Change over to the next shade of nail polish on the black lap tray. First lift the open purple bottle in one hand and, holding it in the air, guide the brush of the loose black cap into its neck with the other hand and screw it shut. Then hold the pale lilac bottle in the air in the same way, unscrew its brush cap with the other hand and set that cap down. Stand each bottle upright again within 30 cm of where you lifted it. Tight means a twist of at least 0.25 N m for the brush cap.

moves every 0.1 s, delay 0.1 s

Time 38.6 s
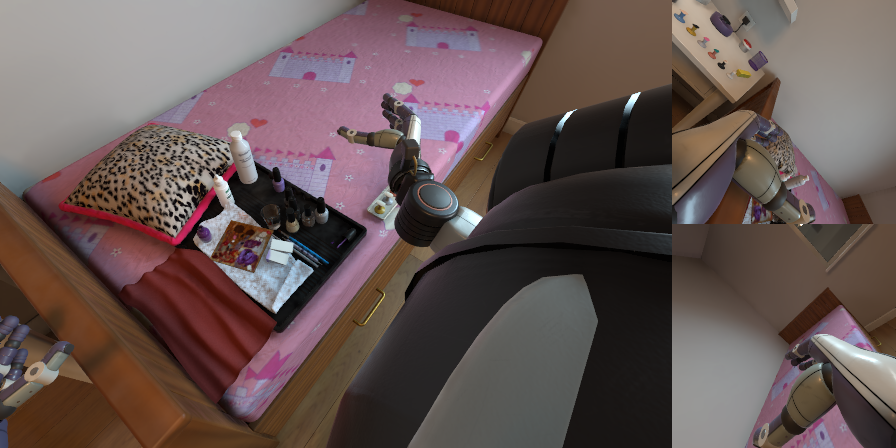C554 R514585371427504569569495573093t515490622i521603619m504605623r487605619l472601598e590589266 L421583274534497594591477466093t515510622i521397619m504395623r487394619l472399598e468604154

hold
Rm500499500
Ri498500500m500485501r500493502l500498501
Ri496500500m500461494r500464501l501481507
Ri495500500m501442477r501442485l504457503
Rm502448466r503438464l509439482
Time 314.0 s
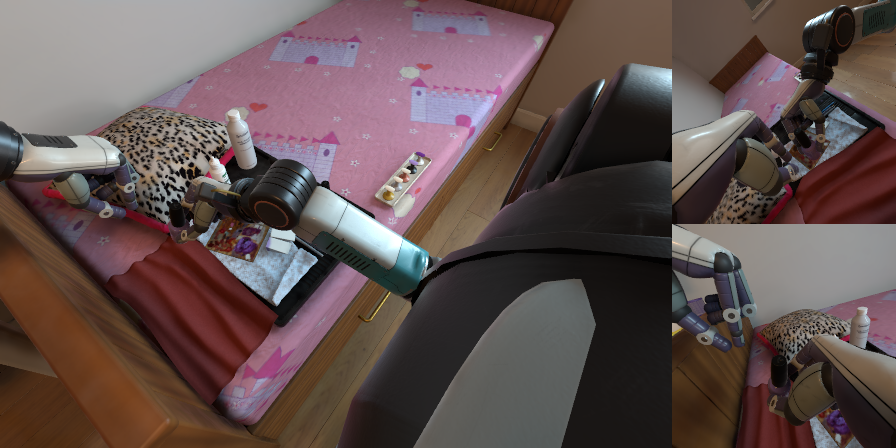C554 R436608327430564468458501591007t516528623i515566623m507533570r492529564l483531557e551607290 L424589323500600500437500422000t515465622i517441622m506462590r491469578l482468570e395536226

Lt500534498i506471497m501448523
Lm501459507
Lt500510498i503492498m501478500
Lm501489499
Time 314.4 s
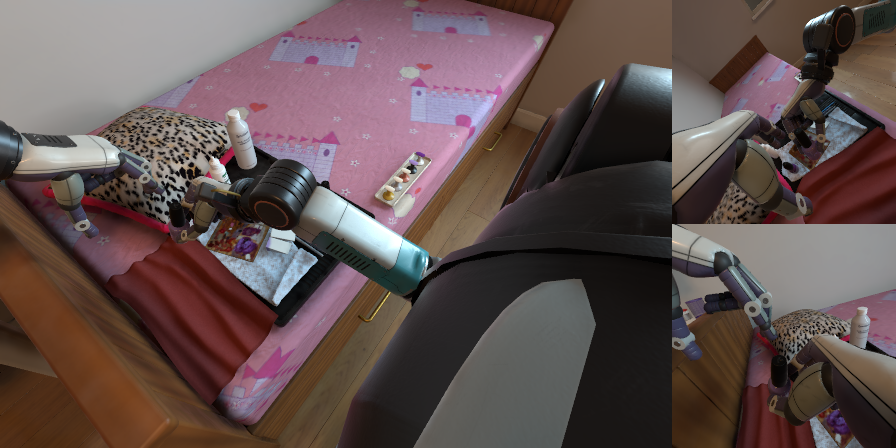C554 R436608327430564468458501591007t516528623i515566623m507533570r492529564l483531557e551607290 L424589323500600500437500422087t515506623i523402621m506406624r491469578l482468570e395536226

Lt500501499i501497499m500501500
R500497502 L499497503499497495500t500496500i500503501m500507500
R500493505500502499500 L496494506498494488500t500492500i500507502m500511500
R499492507501503498500 L495493508497492485500t500490500i500509503m500511500
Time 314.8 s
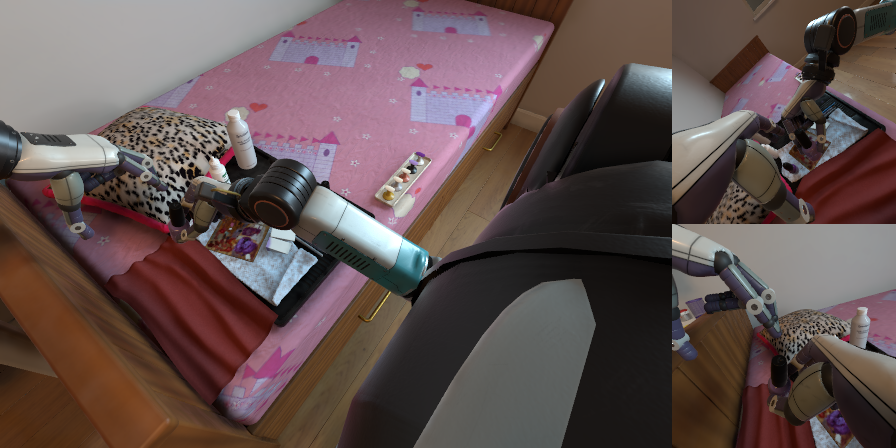C554 R436607328430564468458500591007t516528623i515566623m507533570r492529564l483531557e551607290 L424588323503600499438501421093t515509622i524398620m506400623r491469578l482468570e395537226

R499491507501502498500 L495492509497491484500t500489500i500509502m500511500
R500489507501502498500 L496492509497491484500t500490500i500508502m500511500
R499489509501503497500 L495493509497492485500t500489500i500509501m500511500
R499489510501503497500 L495494509497492485500t500491500i500510501m500512500
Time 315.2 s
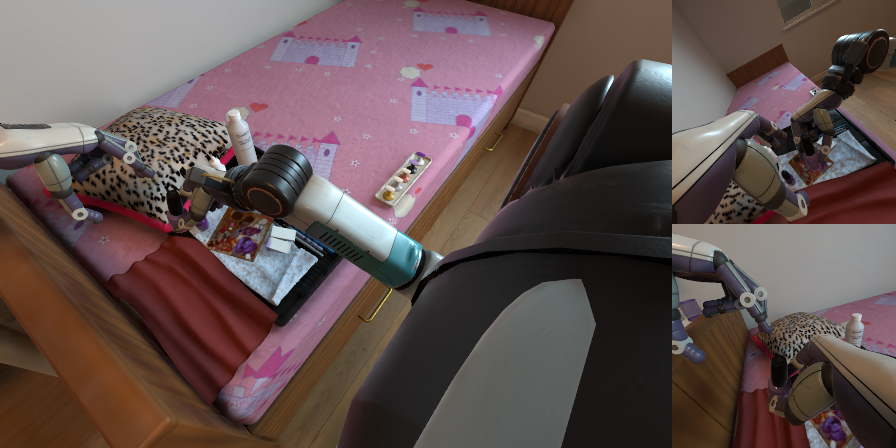C554 R436604331431567471462501592007t516528623i515566623m507533570r492529564l483531557e547607293 L423585327528596497451511414070t515496622i524408622m506413623r491469578l482468570e397541228

R499488510501503497500 L496493509498492485500t500492500i500511500m500512500
R499487511501504497500t501523491i504477493 L496493508498492485500t500494500i500511500m500511500
R498486512501504497500 L495493508497491484500t500494500i500509500m500505500
R498485512501503497500 L495494508497491484500t500493500i500507500m500503500e504505505
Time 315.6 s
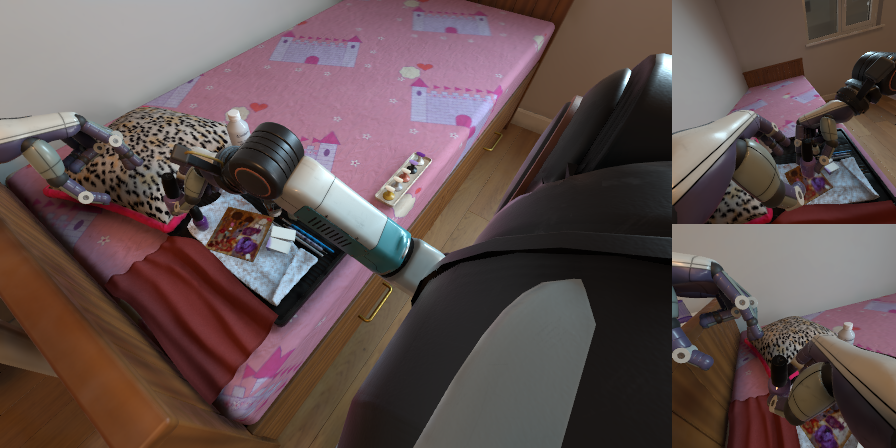C554 R435599336433570476467501594007t516528623i515566623m507533570r492529564l483531557e542607297 L422582331549587498465517408047t515486622i524421623m506428623r491469578l482468570e399545231

R498486511501503496500 L496494508497492485500t500492500i500506500
R498486511502504496500 L496493508497492485500t500492500i500505500
R498487511502504497500 L496494507497491484500t500499499i500505499m500502499r500500499
R499488510501503497500 L496494507497491485500t500499500i500501500m500500499
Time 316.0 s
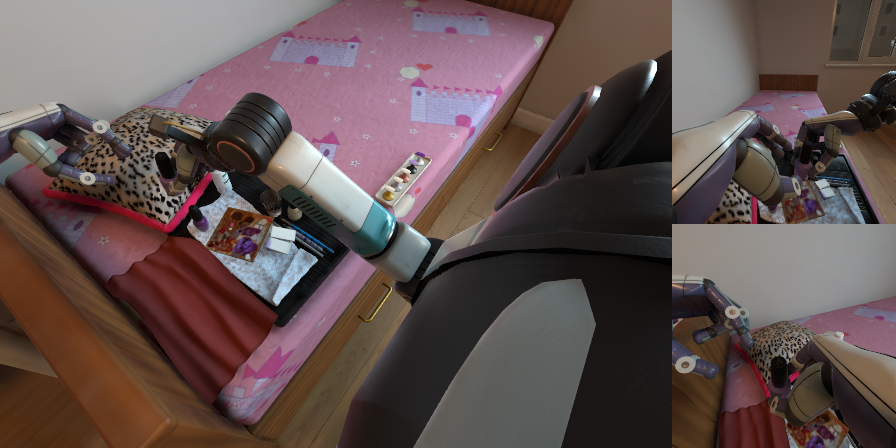C554 R434593341436574481472501596007t514528623i516566623m507533570r492529564l483531557e536605302 L420578335569572501482519404032t515478622i524430623m506431623r491469578l482468570e401548233

R499488509501503497500t504524491 L497494508498492485500t500499500i500501500
R499489508501503498500 L497494508498492485500t501490498i499504500m500504499r500500498l501500499
R499490508501503498500 L497494508497492484500t501482495i499509499m500508498r500501496l502500497
R499490507501502498500 L497494507497492484500t500499500i500499500m500498501r501500500l500499501
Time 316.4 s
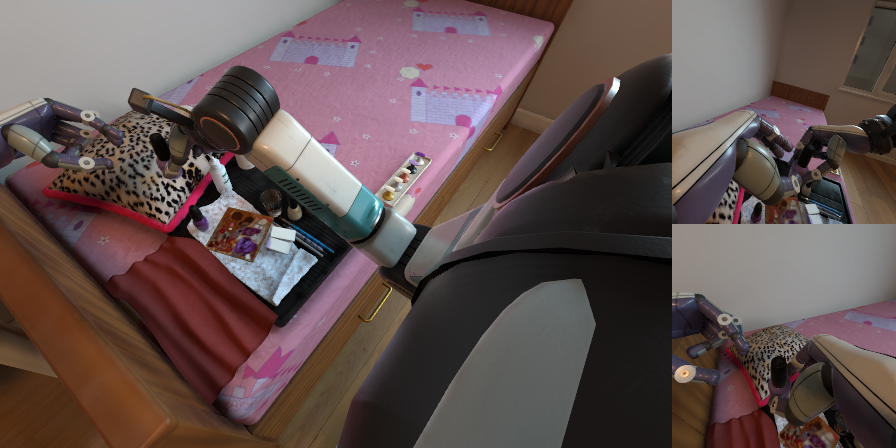C554 R434588346438577485477500597007t515528623i516566623m507533570r492529564l483531557e531603307 L419575339584554509499517402028t515475622i524432623m506432622r491469578l482468570e403552234

R499492507501502498500 L497494507497491485500m500496501r500500501l500499502
R499493506500502498500 L497494507497491485500
R500493505500501498500 L497494508497492484500
R500494504501501499500 L499495508497492484500i500499500e502507498
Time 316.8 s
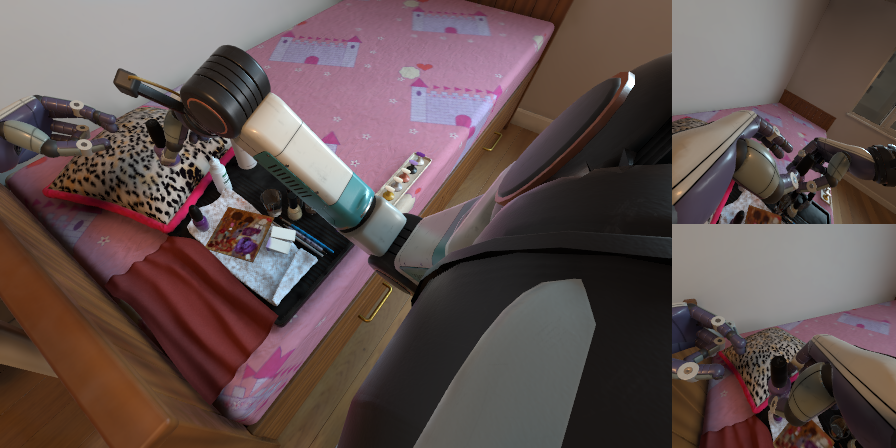C554 R433585349440579488480500598007t515528623i516566623m507533570r492529564l483531557e527601310 L418572342592533518515511402026t515472622i524432623m506431622r491469578l482468570e405556234

R500495503501501499500 L501496508497492485500e502510495
R499495503500501499500 L506499508498493488500e505515497
R500496504500501499500t505524491 L513503508499495492500e507515498
R500496503500501499500 L515504506e506510500
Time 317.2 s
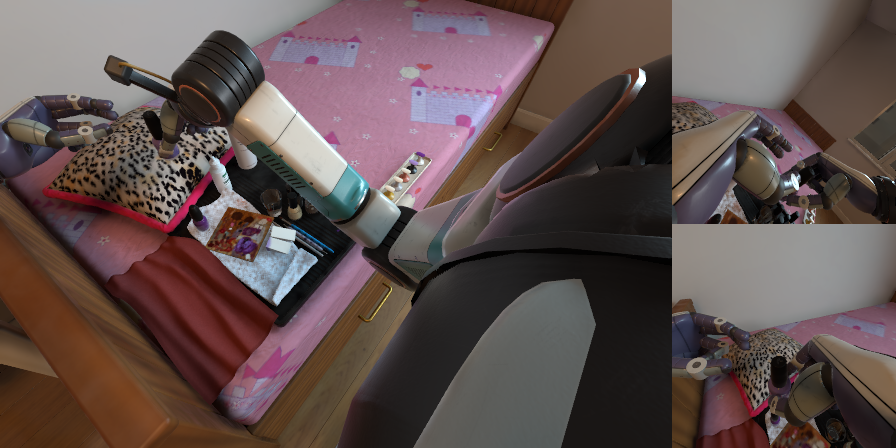C554 R433582351441580489482500598007t515528623i516566623m507533570r492529564l483531557e525600312 L418570347595513528528502404028t515474622i524431623m506431622r491469578l482468570e406561233

R500495502501501499500 L513504504e504506501
L508504502
R500499501
hold
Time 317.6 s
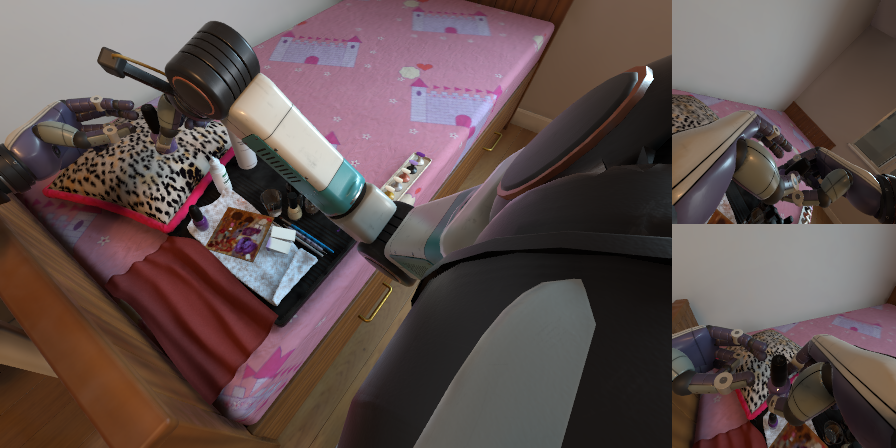C554 R433581352442581490483500599007t517528623i516566623m507533570r492529564l483531557e523599313 L424572349595511530530500405028t515474622i524431623m506431622r491469578l482468570e408564233

hold
L504500502
L509501503
L511501504500500499500
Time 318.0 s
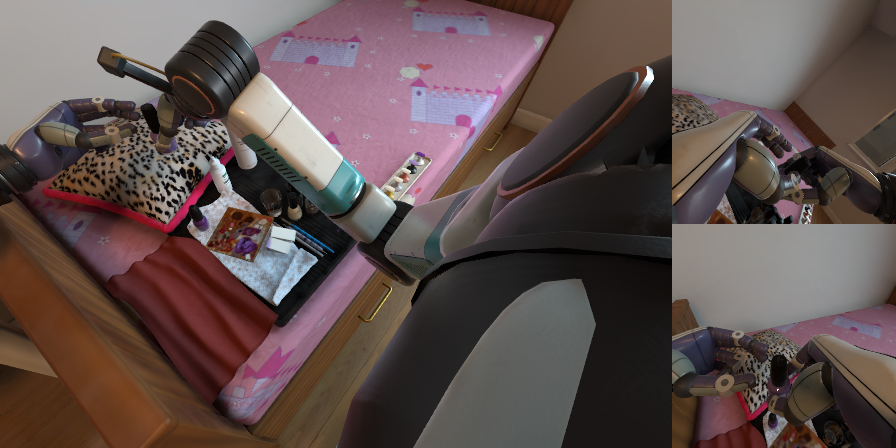C554 R433581352442581490483500599007t517528623i516566623m507533570r492529564l483531557e523599313 L424572349595511530530501405028t515474622i524431623m506431622r491469578l482468570e408564233

L510501504
L511500503
L511500503
L507500502
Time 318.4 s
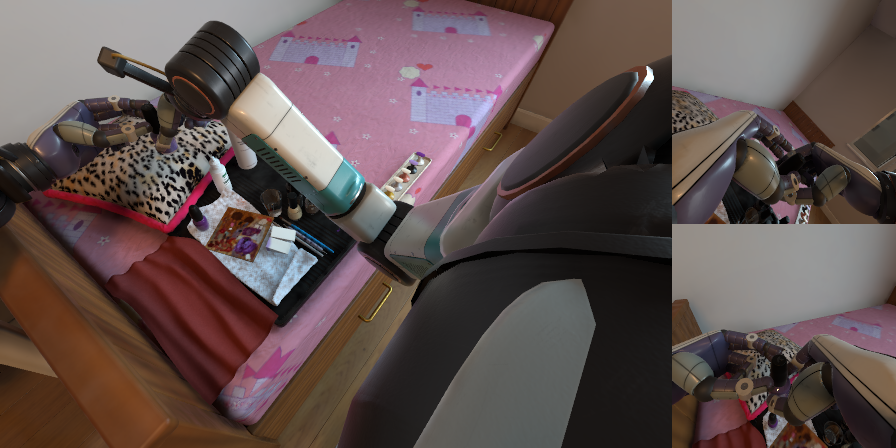C554 R433581352442581490483500599007t517528623i516566623m507533570r492529564l483531557e523599313 L429573351595510530530500405028t515474622i524431623m506431622r491469578l482468570e410566234

hold
Rt502524491i503478494
hold
L500499499500499500500t500498500i500502500m500501501
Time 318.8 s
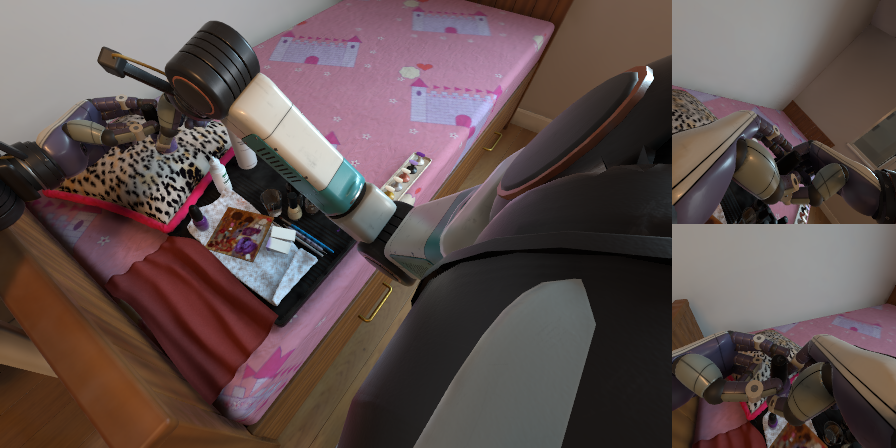C554 R433581352442581490483500599007t517528623i516566623m507533570r492529564l483531557e523599313 L431573351595510530530500405028t515474622i524431623m506431622r491469578l482468570e410566234

L500499498500495501500t500495500i500505500m500504500
L501499498500493501500m500504500
L501499498500495500500t500495500i500505500m500505500
Lt500496500i500505499m500505500
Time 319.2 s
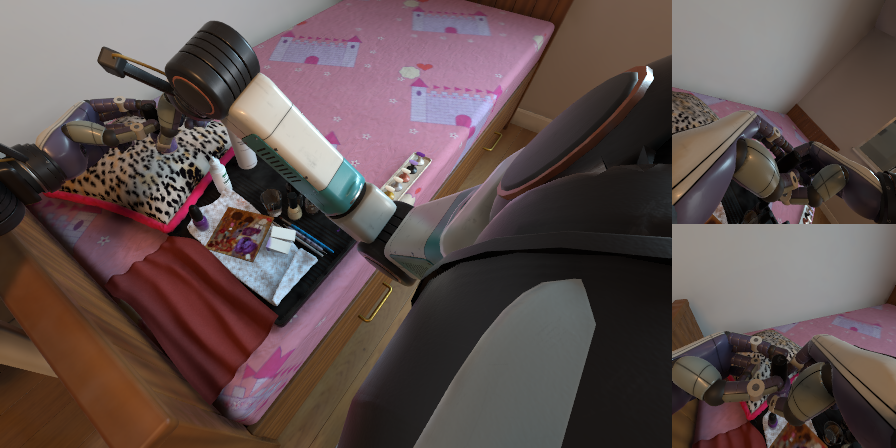C554 R433581352442581490483500599006t517528623i517567623m507533570r492529564l483531557e523599313 L431572351593511536536500407021t515470622i524435623m506434623r491469578l482468570e409567231

Lt499500500i500505499m500499500
Lt501491497i499504499m500505498r500500499
Lt503472487i498513497m499514494r500501496l501501497
Lt507457474i496522492m499523488
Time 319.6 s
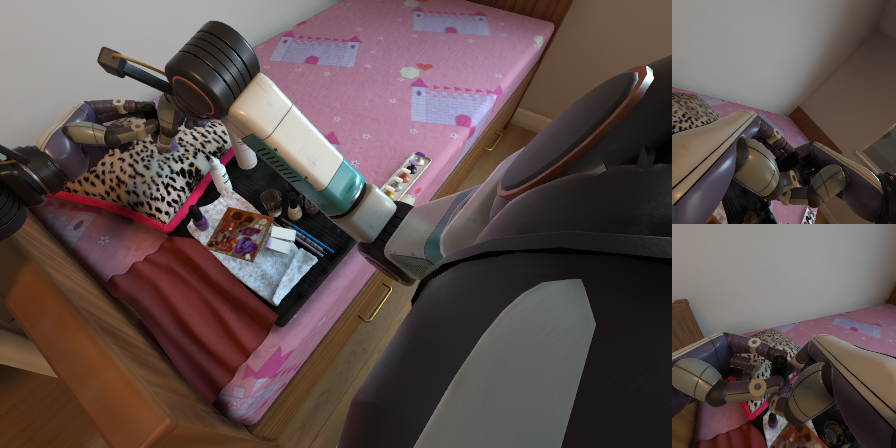C554 R433581352442581490483499599006t516528623i517566623m507533570r492529564l483531557e523599313 L431572351592510537537500407018t515469622i524438623m506435623r491469578l482468570e408567230

Lt507455470i496526490m498525487r500501496l502501496
Li496527490r500501496l502500496
Lm502525486r500501496l502500496
Lt508457471i497527489r500501496l501501496
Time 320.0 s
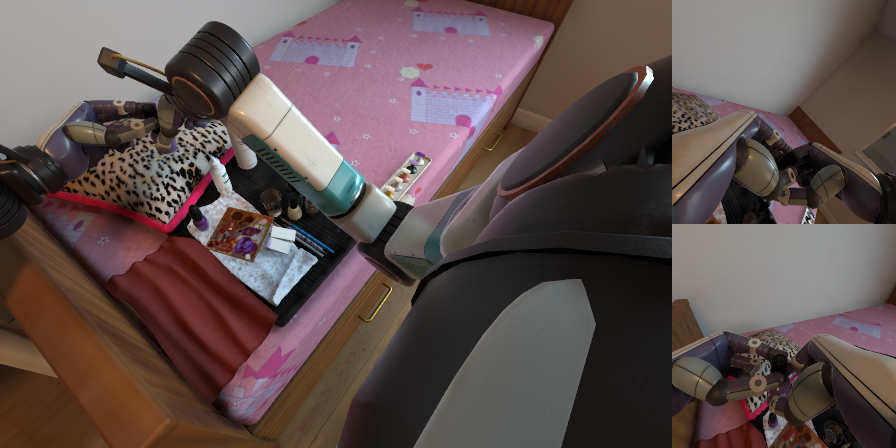C554 R433581352442581490483500599006t516528623i517567623m507533570r492529564l483531557e523599313 L431572351592510537537501407014t515466621i522438623m506436623r492470574l483469566e408567230

Lt508456470i497526490m497524487r500501496l501501496
hold
Li495525490m497525487r500501496l501500497
Lr500501496
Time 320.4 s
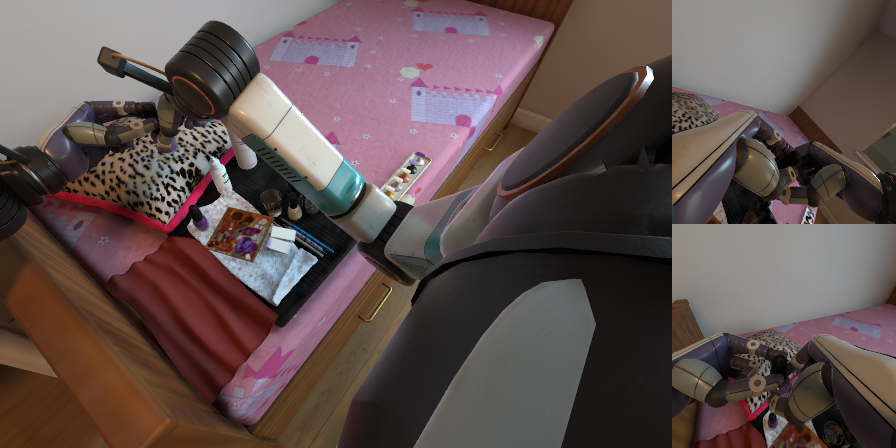C554 R433581352442581490483499599006t516528622i517567623m507533570r492529564l483531557e523599313 L431573351592510537537500407014t515466621i524439623m508437622r492471570l484470561e408567230

Rt502512497i501488498r500500499
Rt499500500i501500500r500500499l501500500 Li497527489r500500496l500499498
R501499500t500499500i500501500r499500500l499500500
Rr499500500l499500500
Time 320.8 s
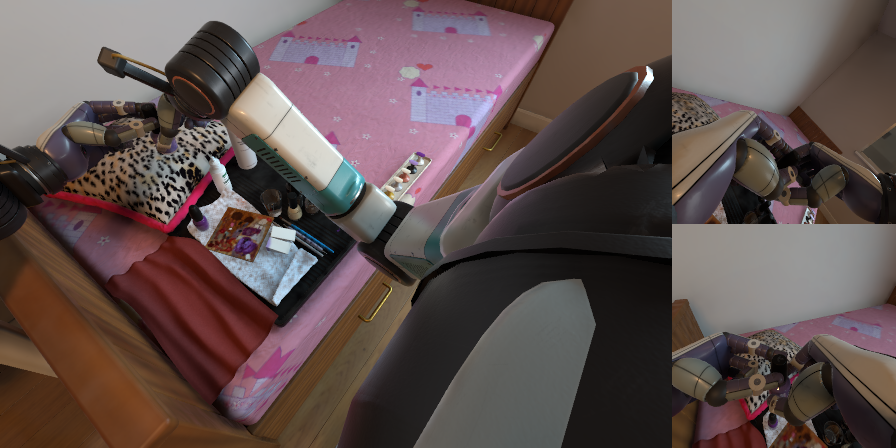C554 R433581352442581490483500599008t516527623i517567623m507533570r493529564l483531557e523599313 L431572351592510537537500407014t515466621i522438623m506437623r492472567l484469558e408567230

Rt500500499i500501500r499500500l500500501
Ri500501500r501500500l501500500 Lm499525486r500499497
Rt500496499i500505500m500500501r501500501l501500501
Rt499493499i499507500m500501508r500500503l500500506
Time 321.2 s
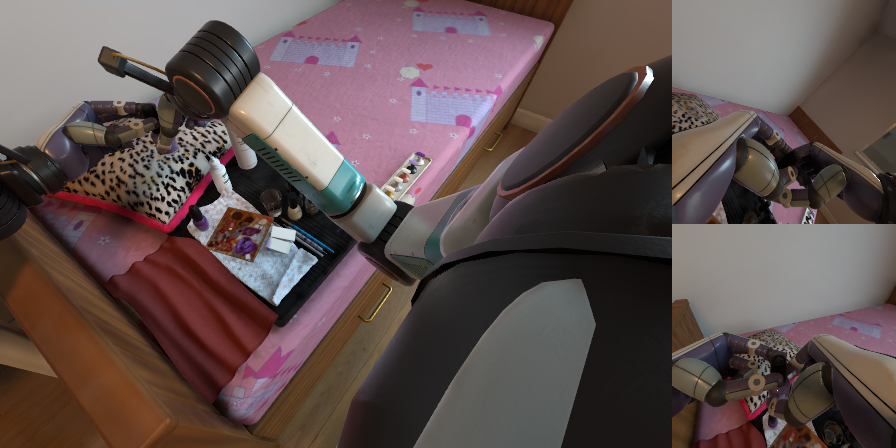C554 R433581352442581490483500599011t516525622i517569623m507533570r492529565l483531557e523599313 L431572351592510537537500407014t515466621i522438623m506437623r492472565l483469556e408567230

Ri499505500m499502509r499501509l500500505
Rt500497500m499502509l500501509
Rt500501500l500501505
Ri499500500m500502504r499502505l500502507
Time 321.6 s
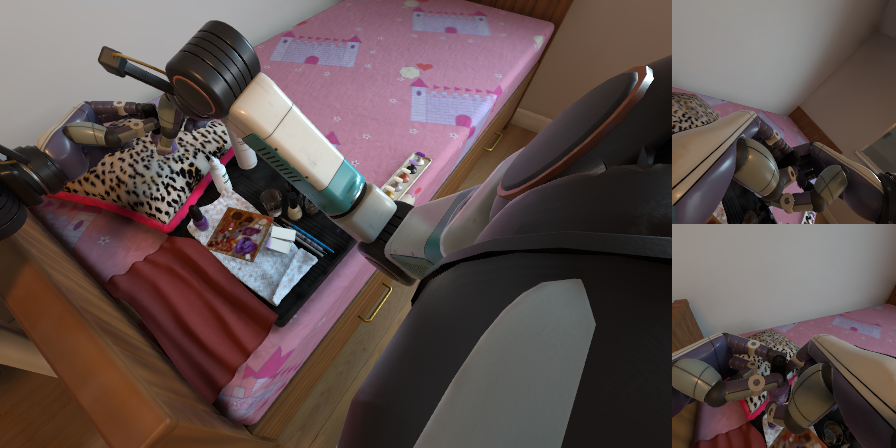C554 R433581352442581490483500599021t515519622i516575623m506534578r492529572l483531562e523599313 L431573351592510537537500407014t515466621i522438623m505437623r492471564l483469556e408567230

Rm500501503r500501503l500501502
Rm500501503r500501503l500501502
Rm500501503l500500502 Lt506457471
R501499499l500500503
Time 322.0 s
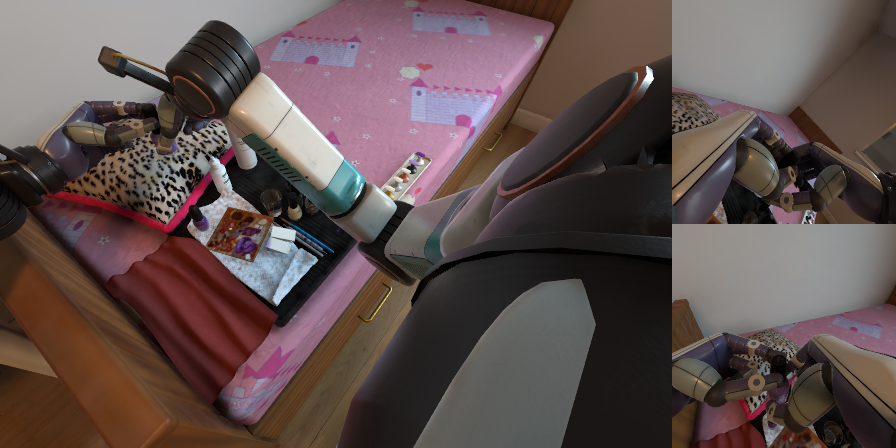C554 R433581352442581490483500599020t515520622i515575623m506536583r492531577l482532567e523599313 L431572351592510537537500407014t515466621i522438623m505437623r492471564l483469556e408567230

R501500499499499503500m500501502l500500503
R501501500498495508500m500500502
R502501501497492512500
R503500501496491512500
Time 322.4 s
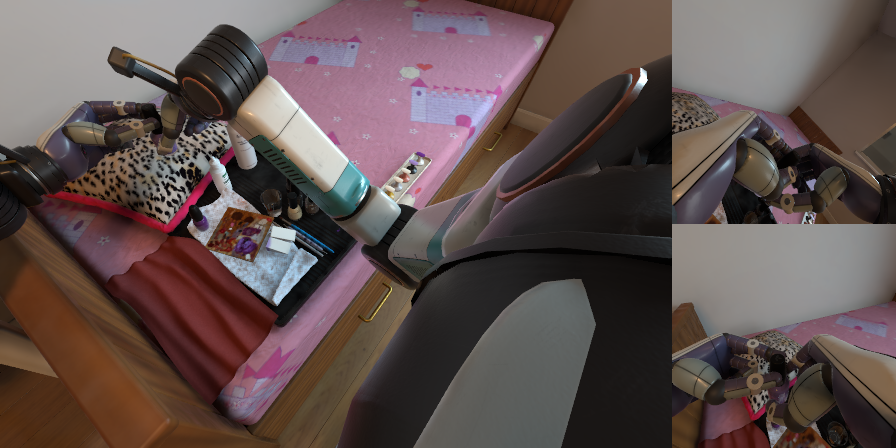C554 R433581352438578487479500598020t515520622i515575623m506537585r492531578l482532570e526600312 L431572351592510537537500407014t515466621i522438623m505437623r492471564l483469556e408567230

R502500501497490510500m500500501
R501501502497488509500
R501500502497486507500
R500500502498486505500
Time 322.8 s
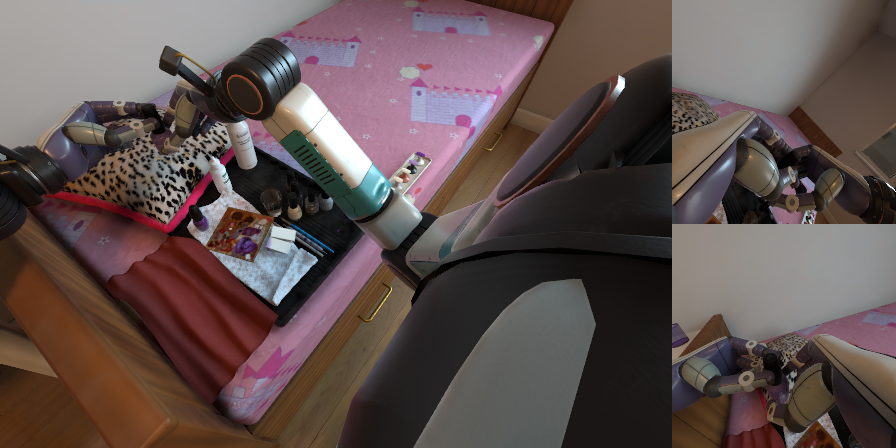C554 R433581352430566472464501593020t515520622i515575623m506536587r492531578l482532570e533601310 L431572351592510537537500407014t515466621i522438623m505437623r492471564l483469556e408567230

R500500502498486504500
R500500502498485504500
R500500501499489503500
R500499501499495502500
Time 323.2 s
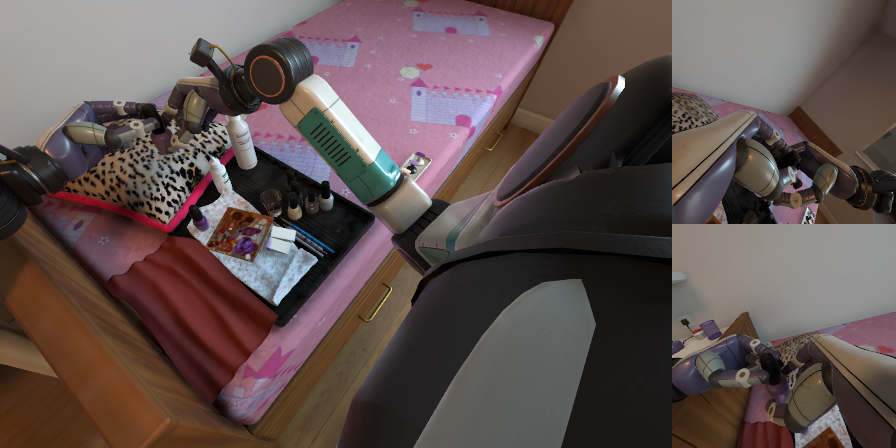C554 R433581352434560455444500583020t515520622i515575623m506536587r492531578l482532570e536599315 L431572351592510537537500407014t515466621i522438623m505437623r492471564l483469556e408567230

L500499499
hold
hold
R500500498t499503500i500490499 Lt505457472
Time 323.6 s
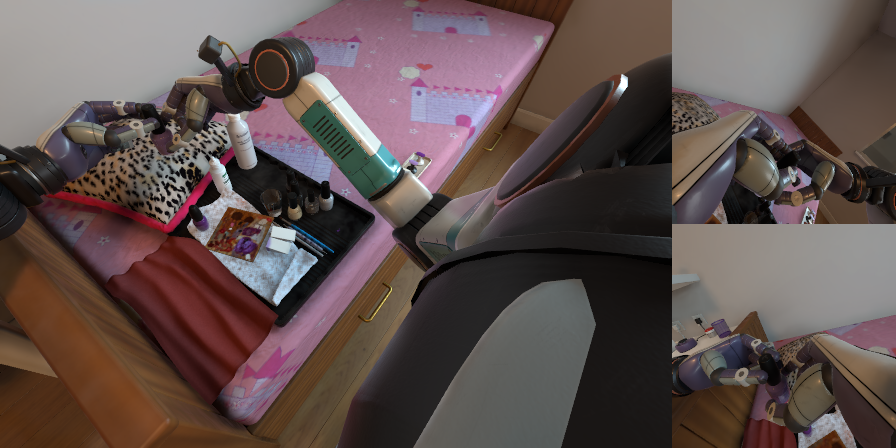C554 R433581353435558451440500580020t515520622i515575623m506536587r492531578l482532570e537598316 L431572351592510537537500407014t515466621i522438623m505437623r492471564l483469556e408567230

R500500497t500504500i501489499
R500499497t500504500
Rt500504500i501500500
Rt500504500i500501500
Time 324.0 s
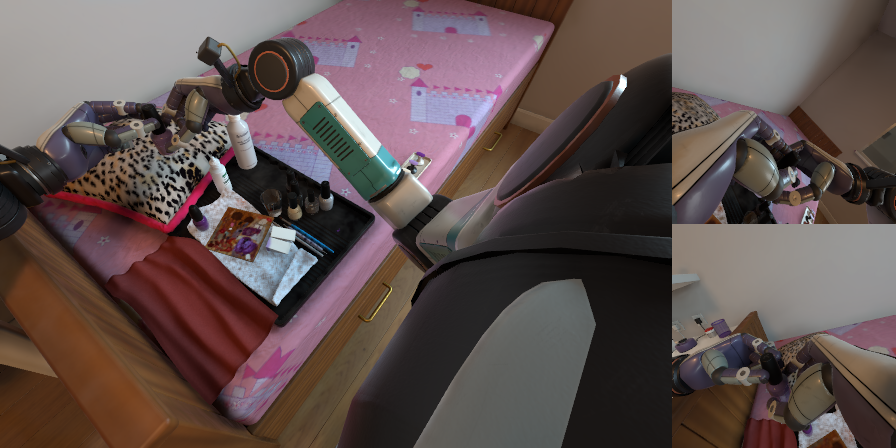C554 R433581352435559452440500580014t515524622i515569623m506536587r492531578l482532570e537598315 L431572351592510537537500407014t515466621i522438623m505437623r492471564l483469556e408567230

hold
Rt500504500
Rt500504500i500499500
Rt500504500
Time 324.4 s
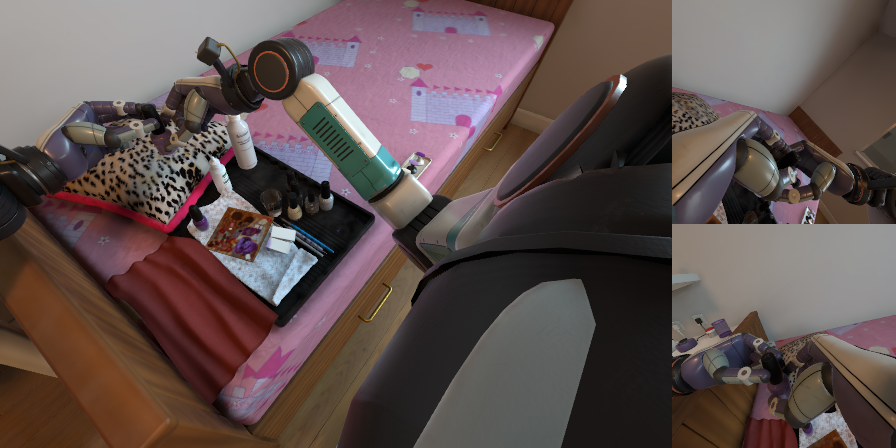C554 R433581352435558451440500580011t515528622i515571623m506536587r492531578l482532570e537598315 L431572351592510537537500407014t515466621i522438623m505437623r492471564l483469556e408567230

Rt500507498i501490499m500500499
Rt503525489i505469491m500498496r500499497l501500498
Rt506540477i508453479r500499496l501499496
Rt507544472i509450474m500498496l502499496
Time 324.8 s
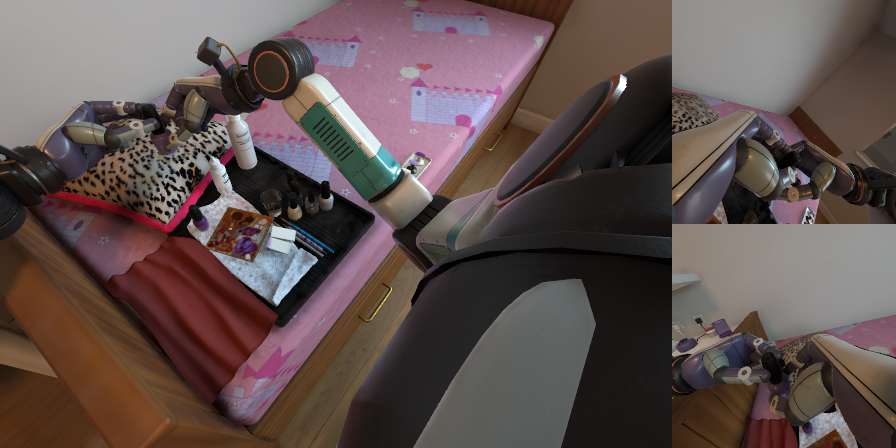C554 R433581352435558451440500580008t515530622i516570623m506536586r492531578l482532570e537598315 L431572351592510537537500407014t515466621i522438623m505437623r492471564l483469556e408567230

Ri507450474m500498496r500499496l502499496
R501499499501501500500m500498496r500499496l501499496
R501499499501505500500m500499496r500499496l501499496 L501500500500497500500
R501499499500508500500t508541473i510449473m500499496r500499496l501499496 L501500499500494500500
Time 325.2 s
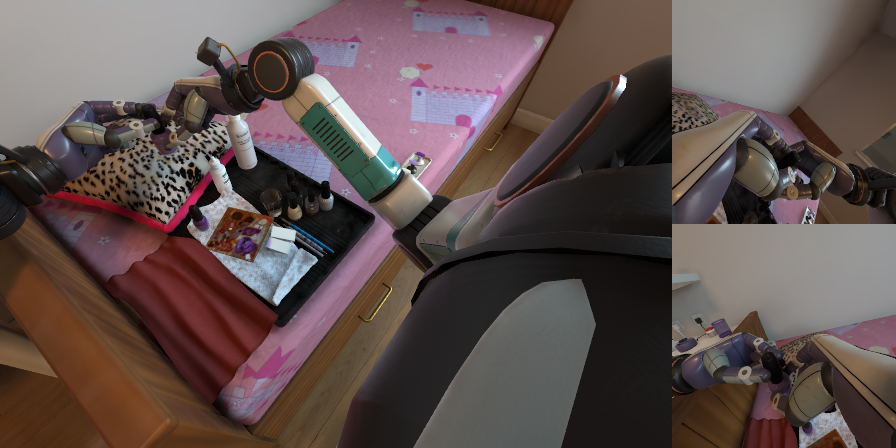C554 R433581352435559452441500580004t514533621i515570623m507533581r492530574l484531564e537598315 L431572351592510537537500407014t514466621i522438623m505437623r492471564l483469556e408567230

R501499499500510500500t509540474i510448473m500499496r500499496 L500499498500493501500
R501500499500511500500i510447473m500499496r500499496l500500498 L500499499499493501500
R501499498500511500500t511539476m500499496r500499496 L500499499499493500500
R502499498501510499500t512537476i510445472m500499496r500499496l500501499 L500499498500493500500
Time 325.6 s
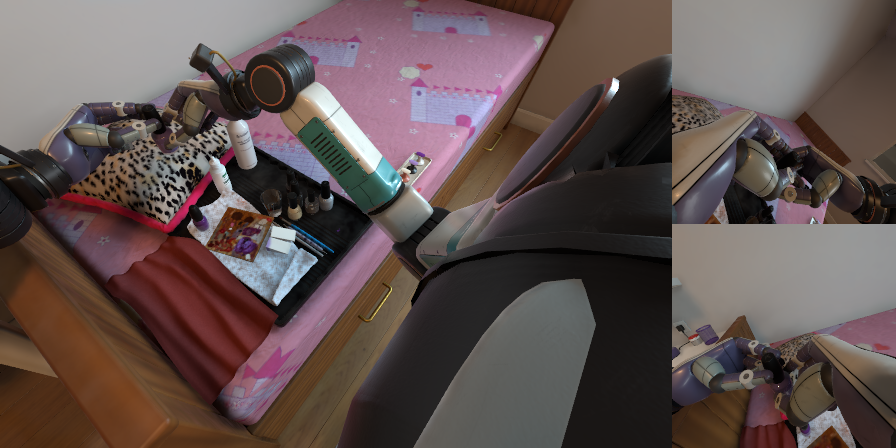C554 R433581352429559461452500588002t511535620i516572623m507532576r492528569l484530560e536601311 L431573351588511545546500411014t513466621i522438623m505436623r492471564l483469556e406568226

R502500498501510499500 L500500498500493500500t507458473i498526490m500527485
R501500498500510500500t513536477m500500497r500500497l500501499 L500500499500493500500
R500499499500507500500 L500499500501495501500
Rt514535478m500501498l500501499 Lt508459474m500529483
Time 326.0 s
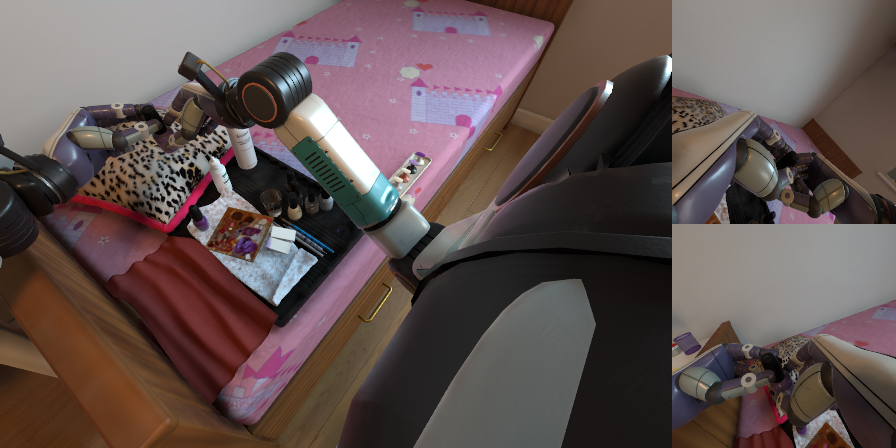C554 R434581351425559472466500594001t510537619i516574623m507531572r492528567l483530558e534604306 L431572351584511553554500416014t512465621i522438623m505435624r492471564l483469556e404566223

R501499500 L499500500500499500500
Rr500501498 Lt508461475i497528489
R501499499500501500500 L500499499500498500500
R501499498500505500500 L501499500500496501500
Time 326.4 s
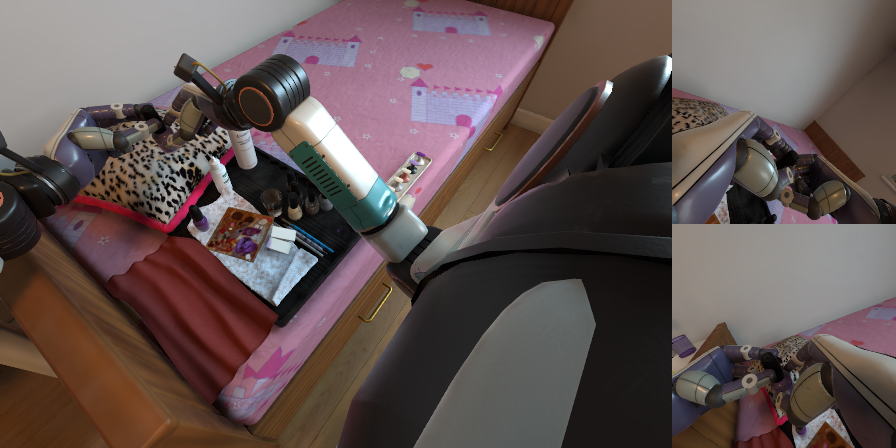C554 R434581351424560474468500595002t511536619i516574623m507532570r492528565l483531557e534604305 L431573351583511555555500416013t512464620i523437623m506435624r492471564l483469556e404566223

R501499498500509500500 L500499500500494501500
R499499497500510500500t515535478i511443471r500500498 L499499499500493500500
R499499496500509500500 L499499498501493500500t507461477m499530482
R499499497500506500500
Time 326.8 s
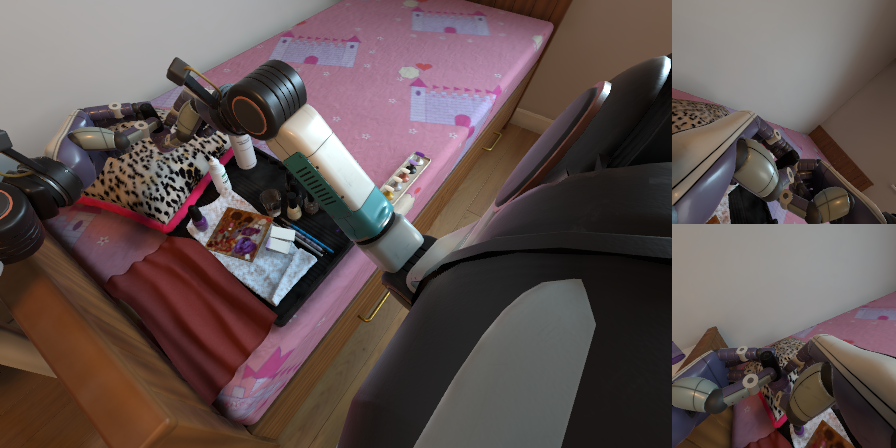C554 R433581351422560482477500597001t513537619i515573623m507532570r492529565l483531556e531606302 L430572351579512560561500421013t513464620i524437623m506435624r492471564l483469556e401562222

hold
Ri513445473 L502501501500499500500
R501499500 L503501501
hold
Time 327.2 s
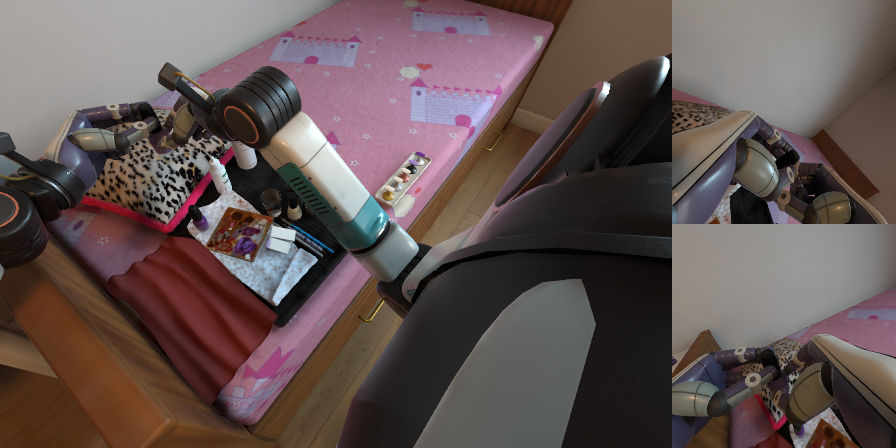C554 R433581351421560485482500598000t515537619i514572623m507532570r492528564l483531556e530606299 L430572351577512563563500422013t514464620i524436623m505435624r492471564l483469556e400561221

Rt508527486i508456484 L502500500t507462478
Rt503510496i502484497r500500499
Rt500499500i500501500r500500501
Rr499500500
